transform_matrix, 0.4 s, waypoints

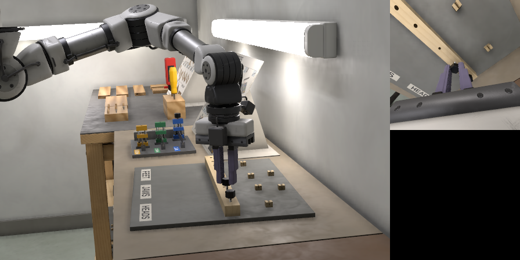R 711 -229 67, 1 0 -100, 83 -56 1, 16. Base. Camera 511 -1314 404, 12 97 -21, 99 -14 -5
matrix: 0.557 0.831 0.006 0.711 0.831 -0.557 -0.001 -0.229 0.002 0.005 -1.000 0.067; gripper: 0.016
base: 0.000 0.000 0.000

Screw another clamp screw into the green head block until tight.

matrix: 0.477 0.879 0.007 0.706 0.879 -0.477 -0.001 -0.199 0.003 0.006 -1.000 0.095; gripper: 0.000
